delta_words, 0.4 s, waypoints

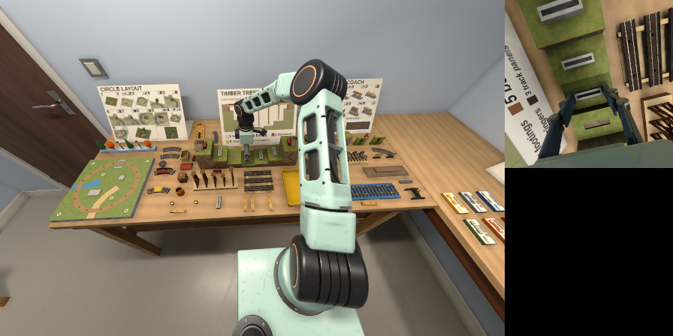R -29 662 598, 0 100 -1, 6 -1 -100, 64. Base. Camera 699, 0 79 61, 100 0 0

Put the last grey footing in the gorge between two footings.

R left 1 up 11 tipaway 0 open 8 B500500500
